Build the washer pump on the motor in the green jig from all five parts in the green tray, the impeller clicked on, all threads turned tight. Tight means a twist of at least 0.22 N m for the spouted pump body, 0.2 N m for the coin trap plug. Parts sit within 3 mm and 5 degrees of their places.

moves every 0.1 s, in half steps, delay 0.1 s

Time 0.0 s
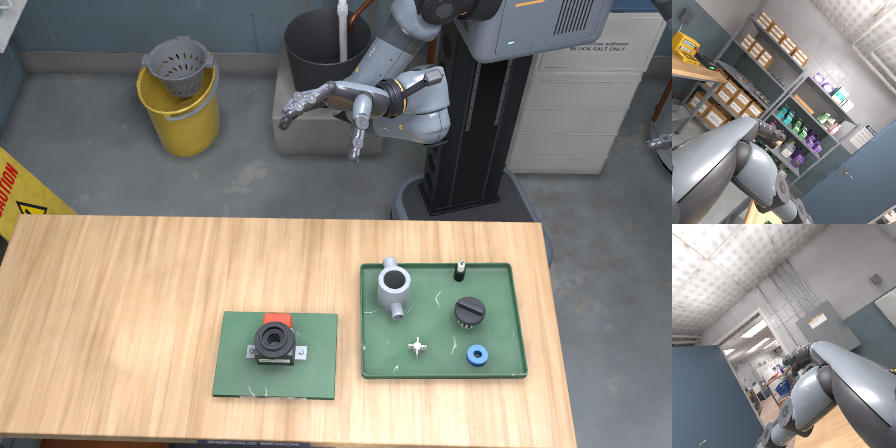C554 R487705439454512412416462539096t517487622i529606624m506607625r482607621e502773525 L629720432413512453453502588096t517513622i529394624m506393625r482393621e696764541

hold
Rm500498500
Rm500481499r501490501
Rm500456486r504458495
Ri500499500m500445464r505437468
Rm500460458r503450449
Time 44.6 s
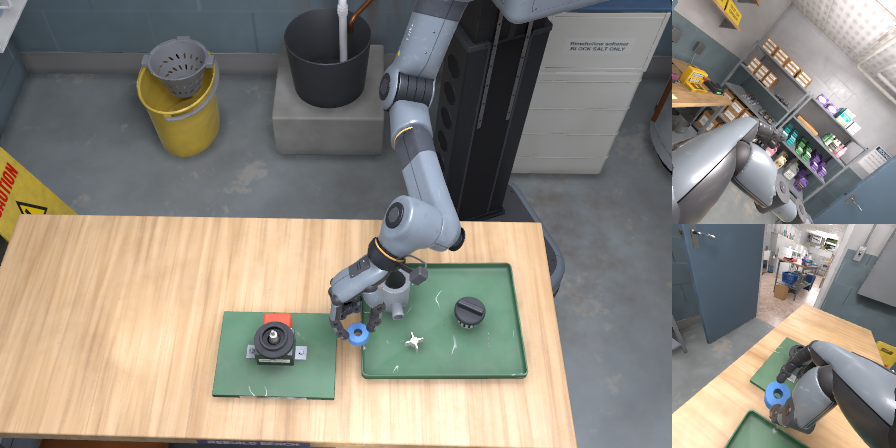C554 R494774393507594466401504489017t516523623i526569625m506545564r487542557e522740501 L648682423418512444443502582096t517513622i529394623m506393625r482393621e703725538

R396482508499502501500e459482501
R403490506e463482499
R413498507
R430506506500500500500
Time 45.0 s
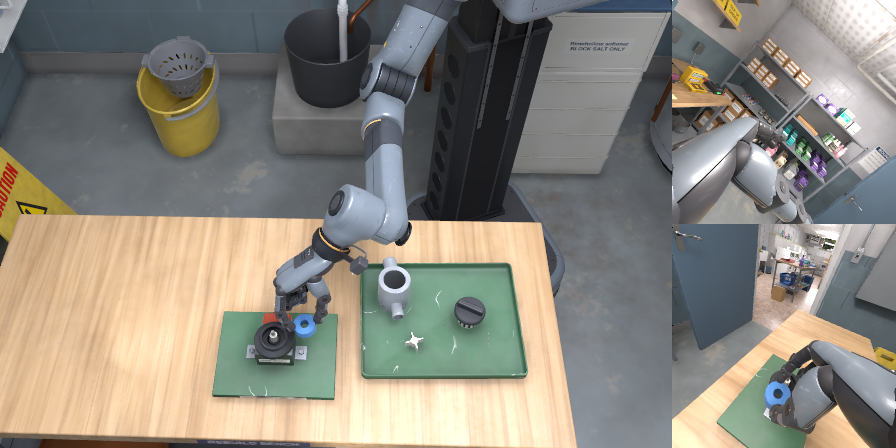C554 R473771395507594466401504490017t516523623i526569625m506545564r487542557e514736501 L648682423418512444443502582096t517513622i529394623m506393625r482393621e703726538

R448512504
R469514502
R486514501
R496510502
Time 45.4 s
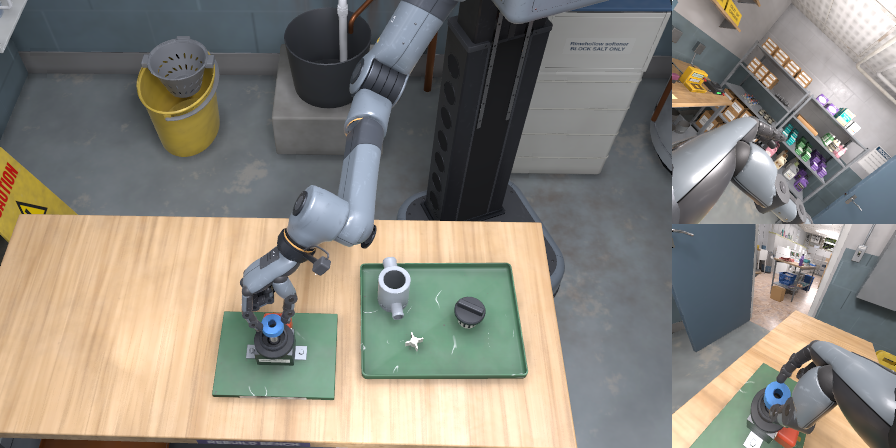C554 R463774395507594466401504490017t516523623i526569625m506545564r487542557e512735500 L648682423418512444443502582096t517513622i529394623m506393625r482393621e703726538

hold
hold
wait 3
R503502500
R504506498
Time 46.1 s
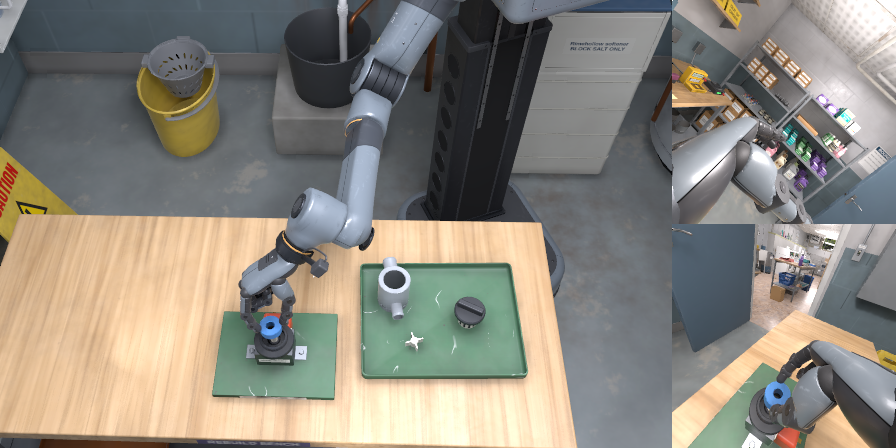C554 R462775396507594466401503490017t516523623i526569625m506545564r487542557e512735501 L648682423418512444443502582096t517513622i529394623m506393625r482393621e703726538

R501508499
R500508500
R500510500t507523494m500500499r500501500
R500510500
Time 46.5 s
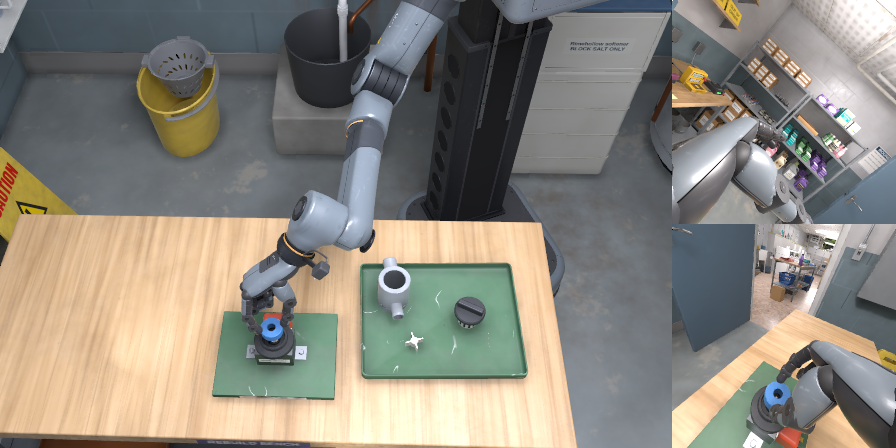C554 R463776395507594466401503490017t516523623i526569625m506545564r487542557e513735500 L648682423418512444443502582096t517513622i529394623m506393625r482393621e703726538

R500508500
R500508500
R499510501t499514495i499492497
R499514501t499511497i500496500
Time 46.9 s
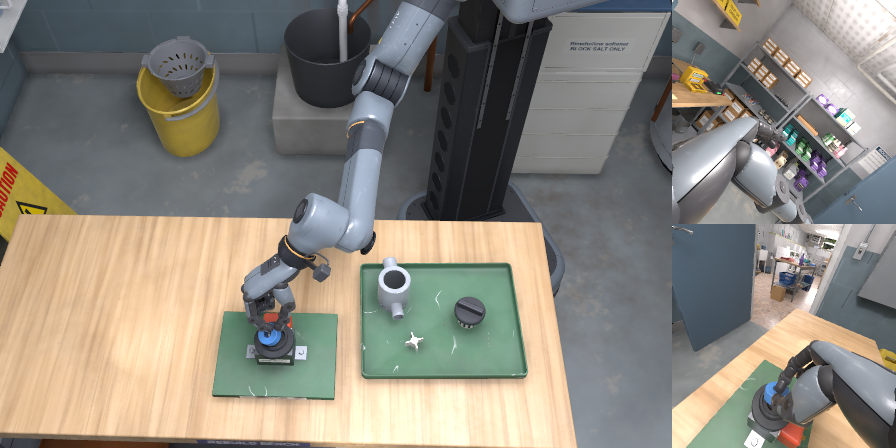C554 R463778395507593465401503490000t520536621i524551619m506545563r486543557e513736500 L648681423418512444443502582096t517513622i529394623m506393625r482393621e703725538

R497518500t498506499i500501502m500500501
R494520500t499502500i500505503m500499502r500499501
R496500499t500501500i501508504m500499503r500499502
Rt501499500i501509503m500499504r500499504
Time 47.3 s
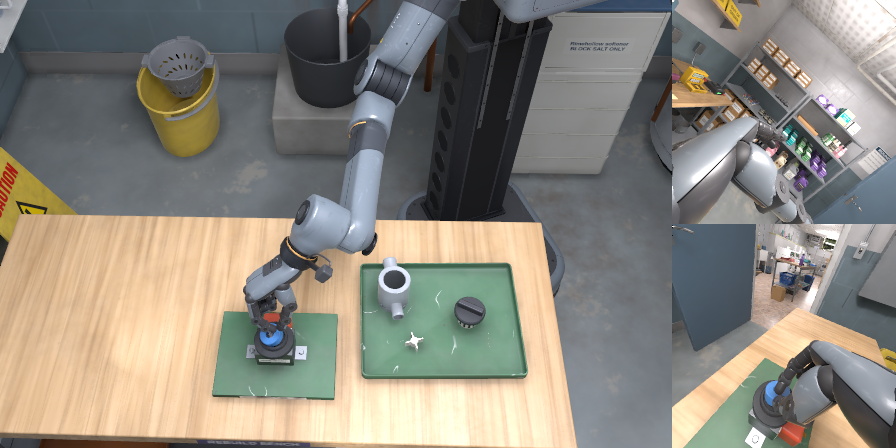C554 R464779395507593465401503490000t517534622i524550620m506544564r486542557e513736500 L648681424418512444443502582096t517513622i529394623m506393625r482393621e703726539

R493500499500500500500t500503500i500503502m500500504r500499504
Rm500500503
Rm500500502
Rt501506499i500498500r500500501
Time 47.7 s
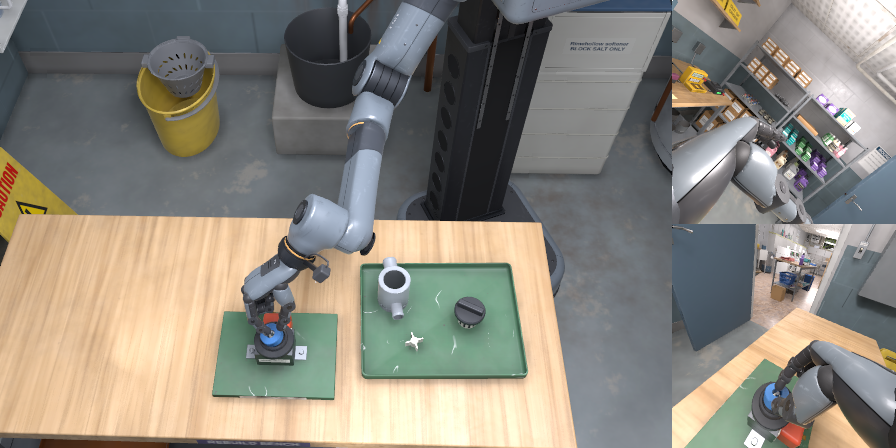C554 R463778395507593465401504490000t517533623i524555623m506544569r487541562e513736500 L648682423418512444443502582096t517513622i529394623m506393625r482393621e703726538

Rt501506499m500500501
Ri500498500
Rt500505499i500497499
Rt500505499i500496499
